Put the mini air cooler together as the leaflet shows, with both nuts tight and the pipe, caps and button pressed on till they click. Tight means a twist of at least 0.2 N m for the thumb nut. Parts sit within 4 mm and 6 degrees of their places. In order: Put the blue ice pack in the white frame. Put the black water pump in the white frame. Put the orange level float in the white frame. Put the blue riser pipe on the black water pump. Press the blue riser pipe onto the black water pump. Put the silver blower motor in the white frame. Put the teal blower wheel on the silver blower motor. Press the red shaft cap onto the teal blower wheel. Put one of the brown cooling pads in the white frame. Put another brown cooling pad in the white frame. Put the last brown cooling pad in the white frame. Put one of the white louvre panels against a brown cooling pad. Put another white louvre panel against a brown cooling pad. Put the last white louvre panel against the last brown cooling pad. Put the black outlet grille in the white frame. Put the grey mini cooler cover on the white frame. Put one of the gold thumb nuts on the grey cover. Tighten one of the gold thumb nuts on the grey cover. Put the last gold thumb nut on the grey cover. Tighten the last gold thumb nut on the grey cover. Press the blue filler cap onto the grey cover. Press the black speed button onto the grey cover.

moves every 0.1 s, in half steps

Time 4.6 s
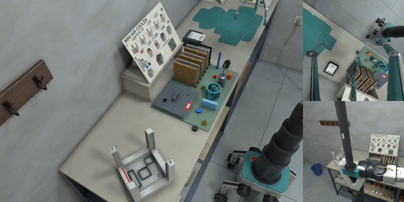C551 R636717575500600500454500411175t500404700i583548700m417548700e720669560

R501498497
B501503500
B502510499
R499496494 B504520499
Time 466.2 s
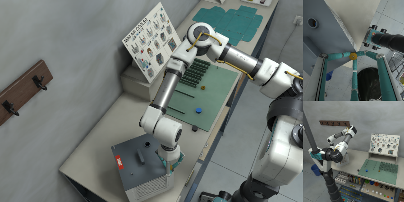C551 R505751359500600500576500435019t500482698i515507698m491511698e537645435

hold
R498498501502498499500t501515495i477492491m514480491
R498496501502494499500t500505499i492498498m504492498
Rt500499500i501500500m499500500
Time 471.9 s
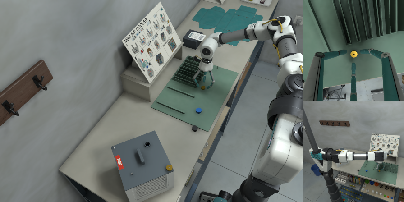C551 R565794514499600500597501525051t500468700i528516699m472516700e636676482

R505516497t500505500i496498500m504497500
R505526497t500505500i496498500m504497500
R503528496t500505500i496498500m504497500
R500524496t500505500i496497500m504498500
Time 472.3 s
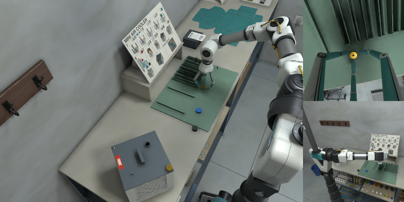C551 R565798514499600500597501525040t500474700i524514699m477513700e635678483

R503516496t500505500i496497500m504498500e496520500
R503508496t500505500i496498500m504498500e496514500
R503502496t500505500i496498500m504498500e500512500
R501500497t500505500i496498500m504498500
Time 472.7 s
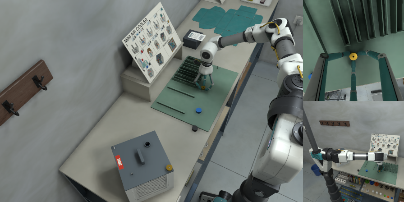C551 R565801514500600500597501525028t500481700i518511699m482510699e634679483

Rt500505500i496498500m504498500
Rt500501500i496498500m504498500
Rt500503499i498498499m503498499
Rt500508497i492495497m509495497
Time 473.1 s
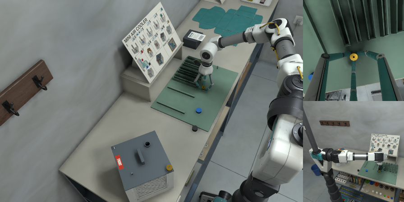C551 R565801514499600500597501525023t500483700i517509700m484509700e634680483

Rt500514495i485492494m515491494
Rt500515495i483490494m517490493
Rt500513496m517489493
hold
Ri484491494
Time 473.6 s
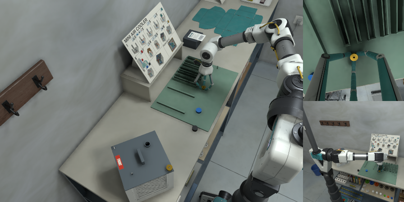C551 R565801514499600500597501525020t500485699i515509699m485509699e634680483

hold
hold
R500478496
R499460494
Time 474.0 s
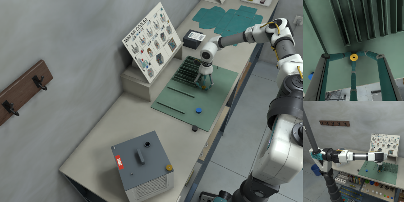C551 R565800514499600500597501525020t500486699i515509699m485509699e635679483

R493452488500494500500
R484458475499488498500
R463464459499476498500
R445466441500464500500
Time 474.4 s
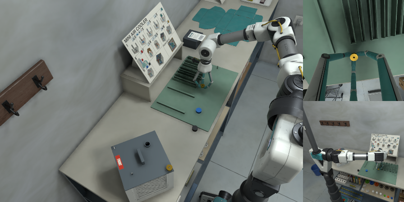C551 R563794511500600500595500531020t500486699i515509699m485509699e636678482

R425460418500448500500
R411454401500438500500
R398450390500432500500e430486509
R393448385500430500500e420482508
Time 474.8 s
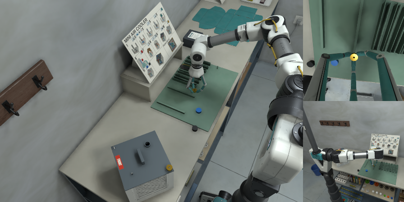C551 R546786494500600500576500565020t500486699i515509699m485509699e628676484

R392448384500428500500e412480505
R394448383500428500500e407482501
R395448384500428500500e400482496
R393448385500428500500t500512496i484492494m518489492
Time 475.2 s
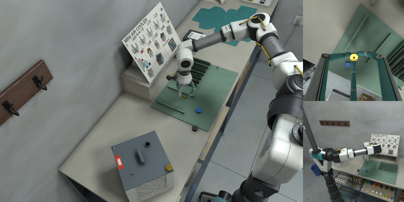C551 R527778475500600500542500591020t500486699i515509699m485509699e612672484

R393448385500428500500t500510497i486493495m516490493
R394448383498428501500t500508498i489495496m513492495
R395448384498428501500
R395448384498428501500e384480464
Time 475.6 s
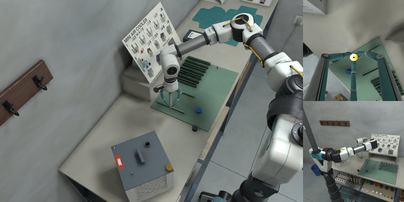C551 R508769455500600500499500600021t500485699i515509699m485509699e592669481

R395448384500428500500e382478456
R393448385501428502500
R392448384501428502500
R395450384501428502500
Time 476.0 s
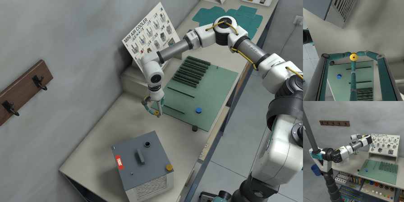C551 R490761436500600500457500590021t500485699i515509699m485509699e571666472

R395448384501428502500
R395450384501428502500
R395448384501428502500
R395448384500428500500
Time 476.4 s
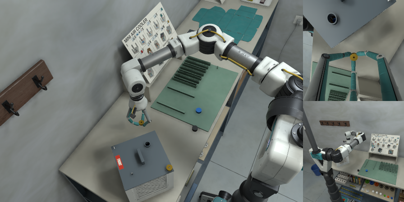C551 R471752417500600500423500564021t500485699i515509699m485509699e552664458

R395448384500428500500e401490388
R395450384501428502500
R400452389499430503500
R409456397499436503500
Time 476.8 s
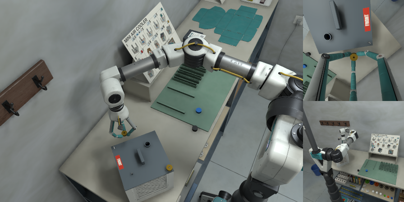C551 R453744398500600500404500527021t500485699i515509699m485509699e535663438

R427464417499448503500
R445474437501460502500t500509497i489493496m514492494
R464492460501474502500i490494497m513493495
R479510475501484502500
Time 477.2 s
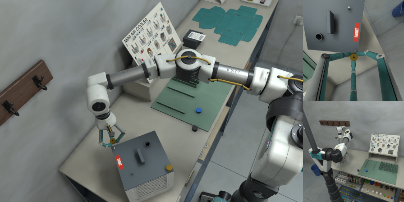C551 R443741387500600499400500504021t500485699i516509699m485509699e527664421

R491524487
R497526495
R501520497t500508498i488494496
hold
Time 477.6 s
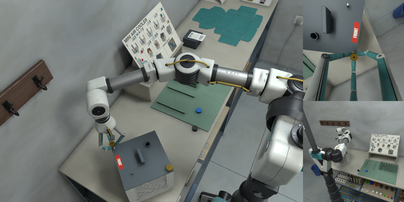C551 R442745387500600500400500502021t500485699i516509699m485509699e526667419

hold
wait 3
R503500496
hold
hold
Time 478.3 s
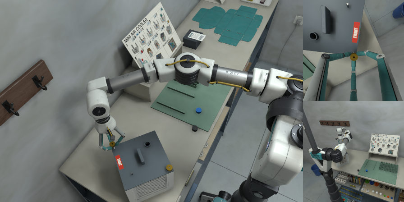C551 R442745387500600500400500502021t500485699i516509699m485509699e526667420

hold
hold
R503504496502498499500
R504508495
R504512495
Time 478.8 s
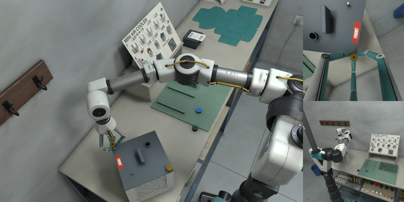C551 R443747387500600500400500501021t500485699i516509699m485509699e526667419

R503510496
R504510498
R503510496
hold
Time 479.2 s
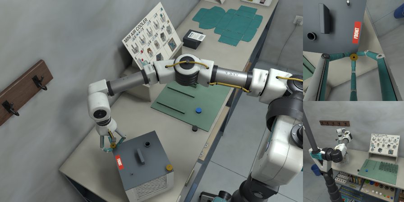C551 R443749387500600500400500501021t500485699i516509699m485509699e526668419

Ri488495496m512491495
hold
hold
hold
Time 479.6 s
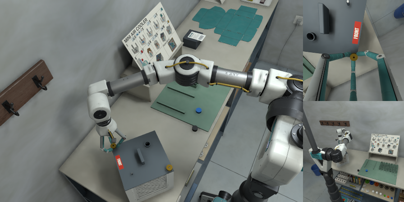C551 R443749386500600500400500501021t500485699i515510699m484508699e526669419

R502502499t500510497i487493495m515492494
R502506499m516492494
R502508499
R503504496500508500500i487493495
